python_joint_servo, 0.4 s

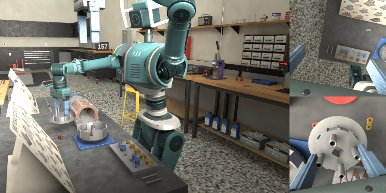R joints 76 38 -79 104 80 -95 40, 447 -144 1008, 1 -1 -100, 42 -91 1, 70. L joints -22 137 35 68 130 -108 8, 435 408 1360, 0 0 -100, 0 -100 0, 110. Torso joints 477. Base. Camera 597 1036 1355, -46 -86 -23, -88 47 1
right.servo_j([1.333, 0.666, -1.386, 1.820, 1.389, -1.653, 0.701])
right.gripper.move(0.070)
left.servo_j([-0.388, 2.394, 0.616, 1.178, 2.262, -1.887, 0.138])
left.gripper.move(0.110)
torso.move(0.477)
base.move(0.000, 0.000, 0.000)

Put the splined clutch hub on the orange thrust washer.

right.servo_j([1.352, 0.455, -1.399, 1.973, 1.408, -1.718, 0.737])
right.gripper.move(0.060)
left.servo_j([-0.386, 2.392, 0.615, 1.181, 2.262, -1.886, 0.139])
